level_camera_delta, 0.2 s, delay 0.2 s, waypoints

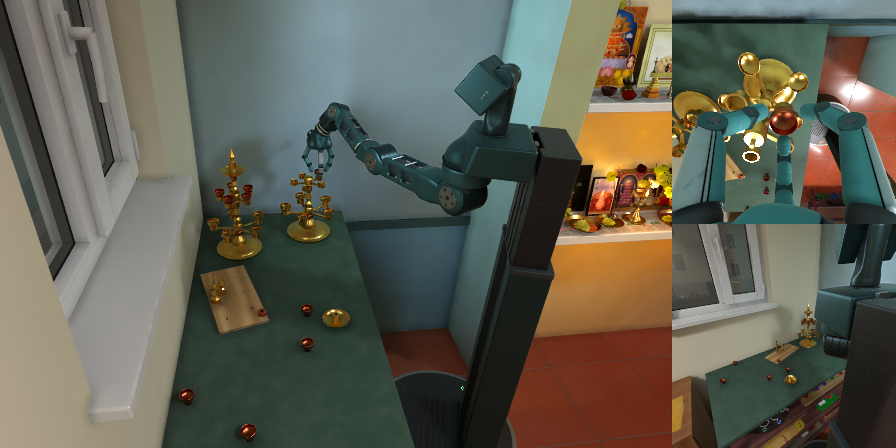R -40 765 1667, 0 100 -1, 93 -1 -37, 44, tips 0 -30 152, 27 15 153, -26 15 152. Base. Camera 1019, 2 51 86, 100 -3 0

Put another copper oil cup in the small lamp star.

R490470490501500501500t500501500i500500500m500500500
